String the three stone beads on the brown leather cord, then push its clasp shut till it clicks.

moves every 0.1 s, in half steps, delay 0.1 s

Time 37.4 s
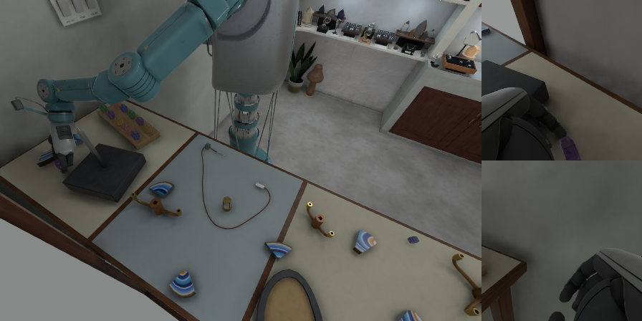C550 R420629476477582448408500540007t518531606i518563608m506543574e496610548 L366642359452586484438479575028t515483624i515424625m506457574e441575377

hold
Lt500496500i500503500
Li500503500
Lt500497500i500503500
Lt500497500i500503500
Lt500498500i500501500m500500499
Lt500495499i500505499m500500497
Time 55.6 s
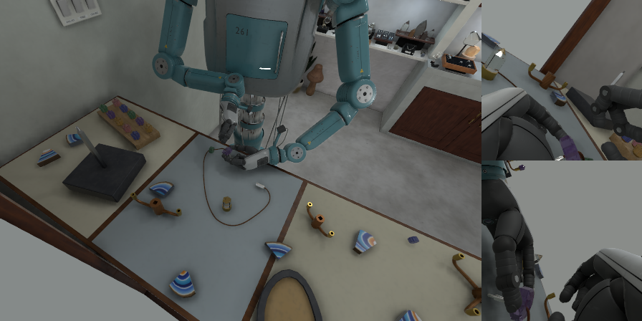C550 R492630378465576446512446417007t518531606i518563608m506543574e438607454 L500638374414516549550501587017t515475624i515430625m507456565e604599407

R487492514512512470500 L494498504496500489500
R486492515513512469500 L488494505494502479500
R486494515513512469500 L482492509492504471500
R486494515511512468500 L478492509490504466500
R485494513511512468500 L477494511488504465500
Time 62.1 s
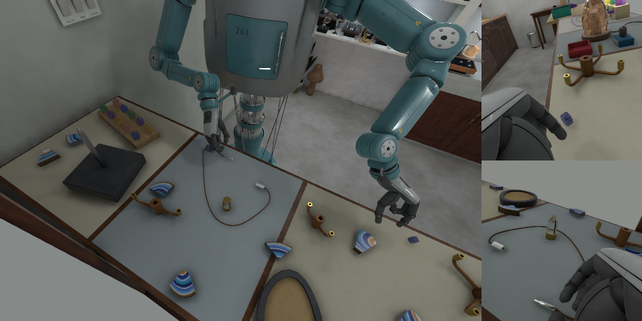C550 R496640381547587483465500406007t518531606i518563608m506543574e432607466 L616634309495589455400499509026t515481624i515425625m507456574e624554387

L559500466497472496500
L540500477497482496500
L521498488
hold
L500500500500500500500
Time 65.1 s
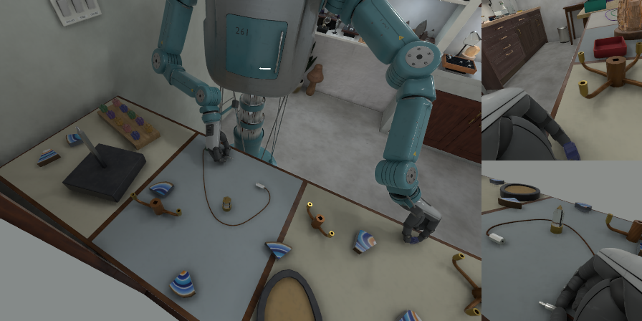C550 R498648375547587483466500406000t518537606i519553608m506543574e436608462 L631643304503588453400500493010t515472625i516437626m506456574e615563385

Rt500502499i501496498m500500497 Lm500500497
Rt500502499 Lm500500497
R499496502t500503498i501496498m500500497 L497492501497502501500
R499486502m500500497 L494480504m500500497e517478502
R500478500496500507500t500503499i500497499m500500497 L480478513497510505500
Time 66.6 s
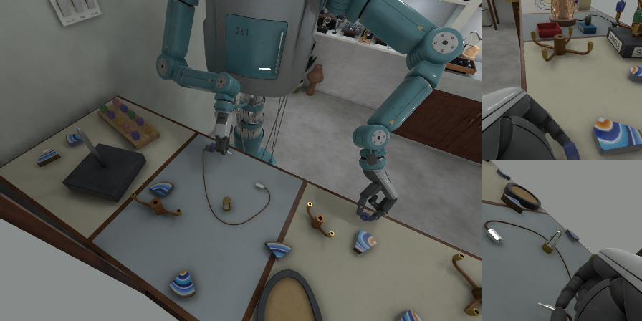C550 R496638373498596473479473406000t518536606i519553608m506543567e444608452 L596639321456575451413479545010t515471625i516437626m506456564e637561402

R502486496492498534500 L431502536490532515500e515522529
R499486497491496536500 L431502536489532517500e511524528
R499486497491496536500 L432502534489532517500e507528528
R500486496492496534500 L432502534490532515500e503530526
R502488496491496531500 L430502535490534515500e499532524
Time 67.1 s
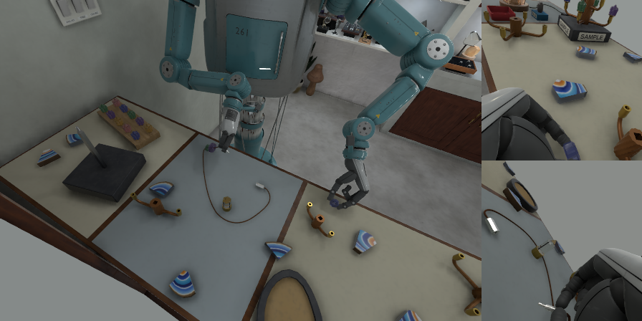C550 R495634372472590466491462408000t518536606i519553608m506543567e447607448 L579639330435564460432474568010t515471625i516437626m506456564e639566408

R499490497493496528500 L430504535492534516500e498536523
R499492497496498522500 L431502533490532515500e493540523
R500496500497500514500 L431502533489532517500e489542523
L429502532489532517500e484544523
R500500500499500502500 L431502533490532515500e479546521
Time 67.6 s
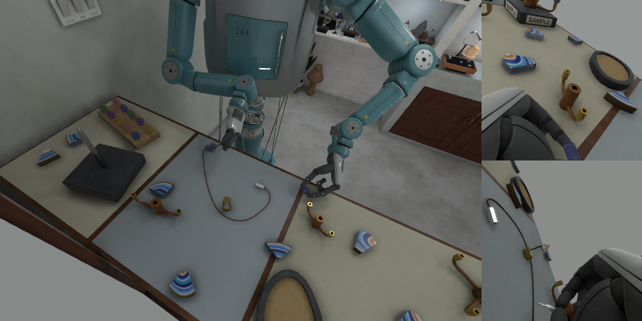C550 R495631371453579460503456410000t518536606i519553608m506543567e450607445 L558639341416550479462473589010t515471625i516437626m506456564e637578415

L429502532490532515500e476544517
L429502532490532515500
L429502532490532515500
L429502532490532515500
L429502532490532515500
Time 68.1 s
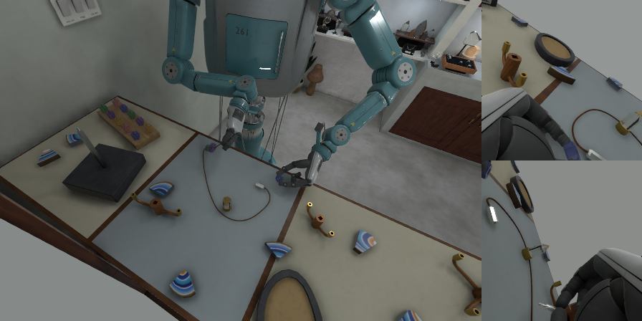C550 R495631371453579460503456410000t518536606i519553608m506543567e450607444 L541639349407538499490478597010t515471625i516437626m506456564e632586417

L429502532490532515500
L427500531492532516500
L426502533492532516500
L427500531490532515500
L427502531490532515500
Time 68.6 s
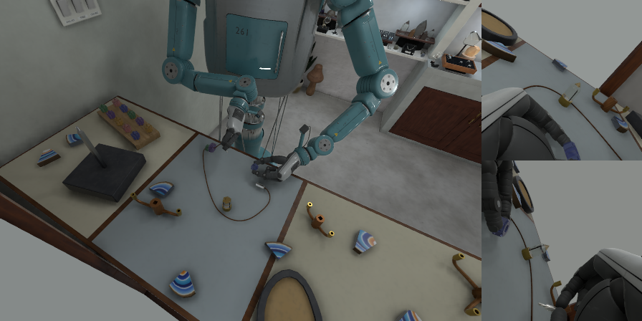C550 R495631371453579460503456410000t518536606i519553608m506543567e450607445 L521639359406525525522487597010t515471625i516437626m506456564e620594413

L427500531490532515500
L435502528492528512500
L452500521494520508500e450514489
L471500513496512505500e469510496
hold
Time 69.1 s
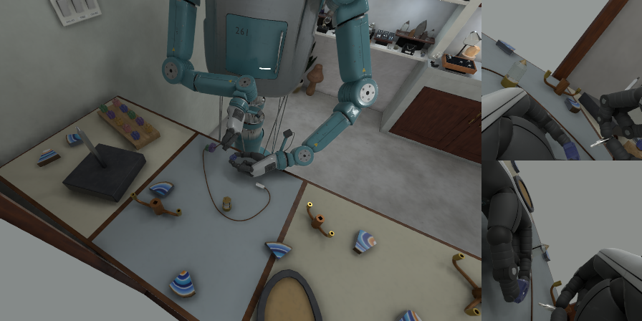C550 R495631371453579460503456410000t518536606i519553608m506543567e450606445 L504639368413517547547499588010t515471625i516437626m506456564e604599408

L498500499499502502500
Lt502492498
L500500500500500500500
R500502500
R504508500
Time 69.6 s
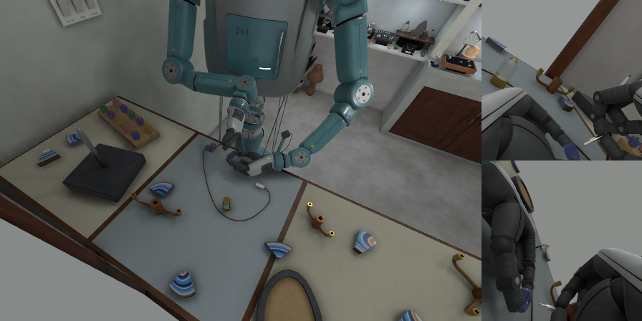C550 R495631371453579460503456410000t518536606i519553608m506543567e450606445 L503639368414516549550500587010t516471625i516437626m506456564e602600408

R509514500499500502500
R510514498
R508512497
R509512495
R509512495
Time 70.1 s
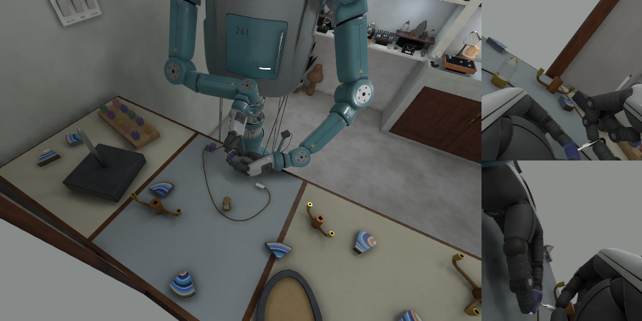C550 R496634371452578460503456410000t518536606i519553608m506543567e452607445 L503639368414516549549500587010t516471624i516437626m506456564e603600408

R506510496
R506510496
hold
hold
hold
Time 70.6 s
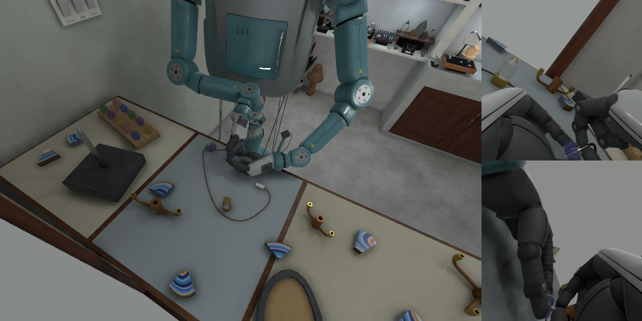C550 R498637370452578460503456410000t518536606i519553608m506543567e455607444 L503639368414516549549500587010t516471624i516437626m506456564e603600408

Rt500501500m500500501
Ri500499500m500500501
Rt500499500i500501500m500500499
Rt500498500i500502500m500500499
Rt500497500i500503500
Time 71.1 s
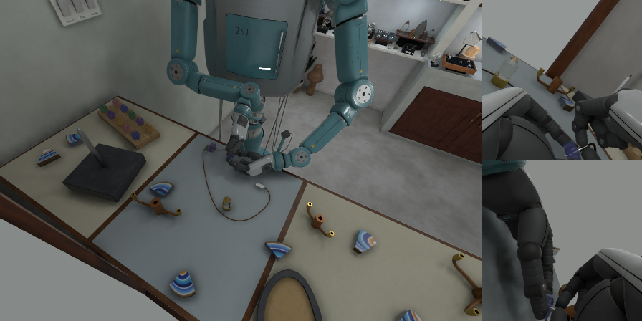C550 R498637370452578460503456410000t517536606i519553608m506543567e455607444 L503639368414516549549500587010t516471624i516437626m506456564e603600408

Rt500494502i499508500m500500502
Rt500495500i499508500m500500505
Rt500498500
Rm500500505
Rm500500502
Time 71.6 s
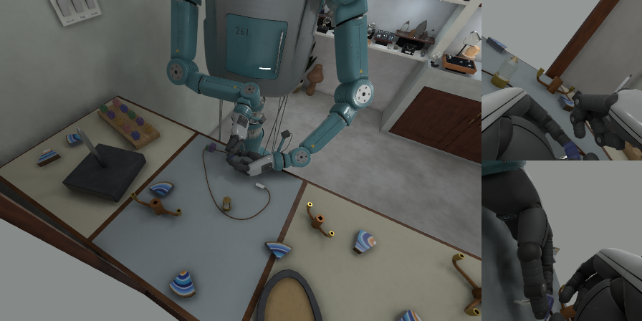C550 R498637370452578460503456410007t517531606i518562608m506543572e454607444 L503639368414516549549500587010t516471624i516437626m506456564e603600408

R498498499m500500502
R494484504
R488472507500502496500
R476472508503506484500e471496504
R464480509504508473500e461498512
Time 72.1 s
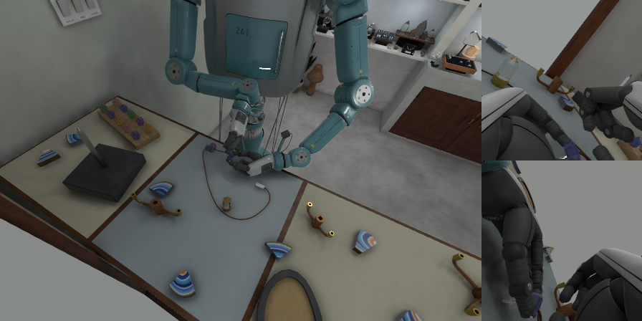C550 R496633371454580460501456410006t517531606i518562608m506543574e453607445 L503639368414516549549500587010t516471624i516437626m506456564e603600408

R461488508505510467500e456500521 Lt500492498i501509497
R462496510507510463500
R463498508507510463500 L495498502496500494500
R463498508507510463500 L491496505492500485500
R463498508507510463500 L485494508485500475500
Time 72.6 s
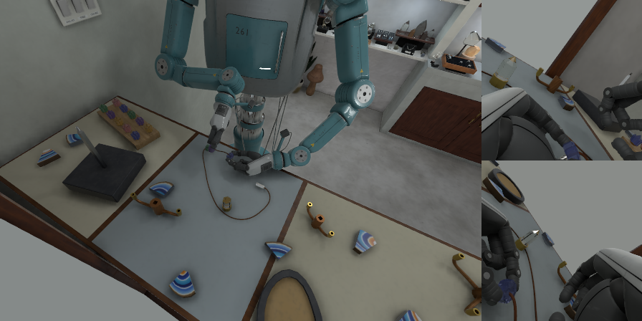C550 R486631374481593469478465409006t517531606i518562608m506543574e440607452 L502639369415522548549500587010t516471625i515437625m506456564e604598407

R461498508507510463500 L480494510482500469500
R460500509507512463500 L477492511483500467500
R460500509507512463500 L477492511483500467500
R463500508507510463500e456486530 L479494512481500466500
R463500508509510464500 L479496512481500466500e470412421
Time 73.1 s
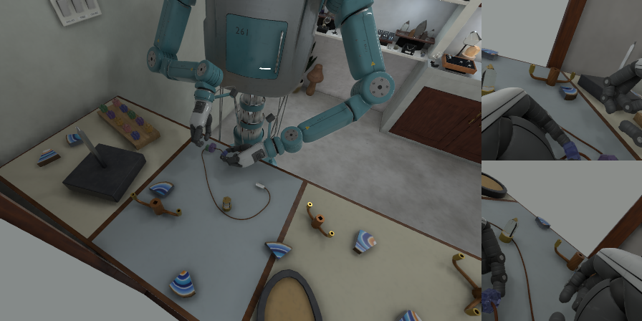C550 R477631376511596475460482410006t517531606i518562608m506543574e430605461 L496638372426553542549500587010t516471625i515437625m506456564e606583391

R461500508508510466500 L480500510481500466500e454416431
R463502508506510465500 L480504513482500464500e437418438
R470500507505508471500 L479504512481500466500e426420446
R479500507503506479500 L479506512481500466500e422434460
R489500504 L479506512483500467500e426450475
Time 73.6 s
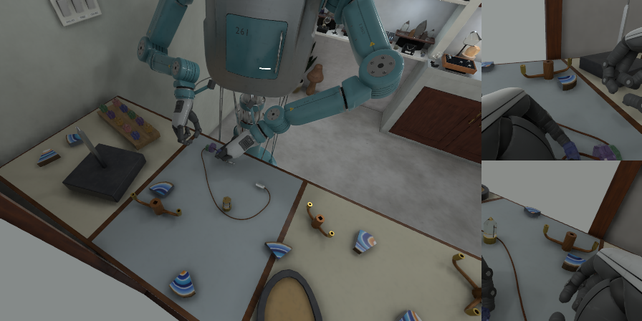C550 R470631378534591479451498413006t517531606i518562608m506543574e422601467 L492639374443576531549501587010t516471625i515437625m506456564e594566378

L481506511484500470500
R500500500500500500500 L488508507490500480500
L494512504495500488500
L497510501
hold
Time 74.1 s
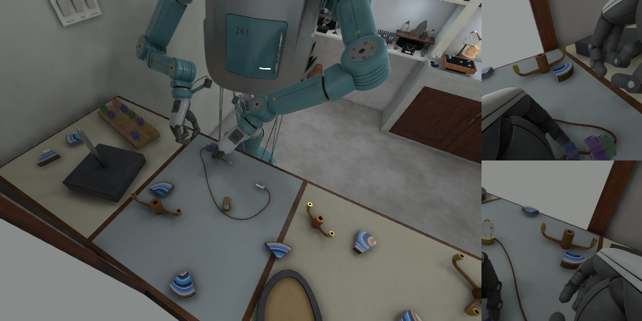C550 R469631379537590479450500413006t517531606i518562608m506543574e421600469 L489642376459588523549500587010t516471625i515437625m506456564e579558375

hold
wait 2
Lt500494499i501506499
Lt500498500i500502500
Lt500501500i500499500
Lt500501500
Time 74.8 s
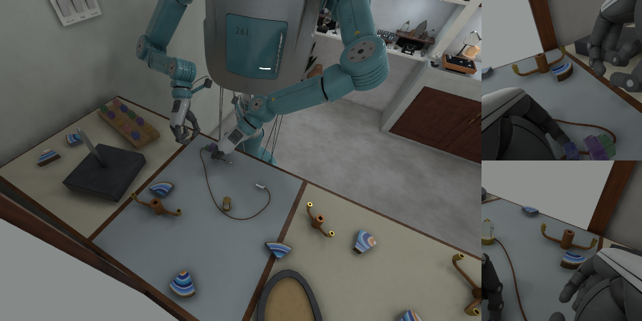C550 R469631379537590479450500413006t517531606i518562608m506543574e421600469 L489642376459588523549500587011t516472625i515436626m506456564e579558375

Lt500502500i500498500
Lt500502500i500498500
Lt500505500i500494500m500500502
Lt500504500
Lm500501507
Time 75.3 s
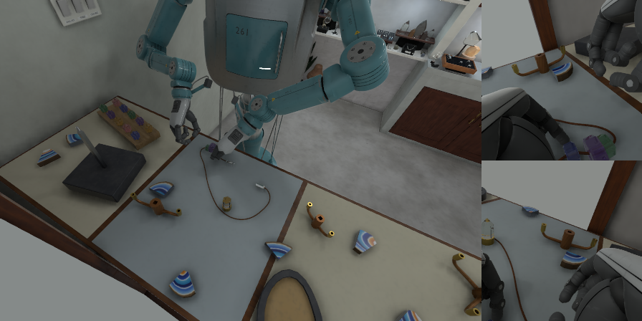C550 R469631379537590479450500413006t517531606i518562608m506543574e421600469 L489642376459588523549500587017t516476625i515432626m506456565e579558375

Lm500501507
Lm500500506
Lm500500502
L500498500m500500502
L503484499
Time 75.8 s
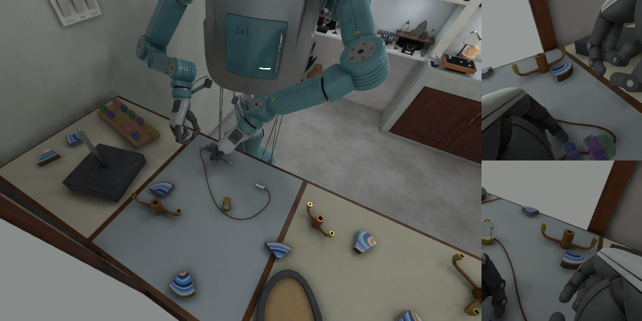C550 R469631379537590479450500413006t517531606i518562608m506543574e421600469 L489642376459588523549500587020t515477625i515429626m506457573e579558375

L507470495
L532472476t500499500
L559484457502498501500e557474497
L576492446e569476500
L573494447501500503500e567480504
